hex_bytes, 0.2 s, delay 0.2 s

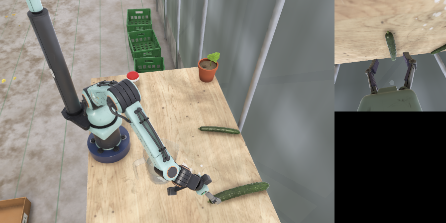R 147 816 391, 55 82 18, -35 3 93, 63. Camera 920, 0 74 67, 100 0 0

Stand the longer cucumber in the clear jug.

80B80882480B7F481150B
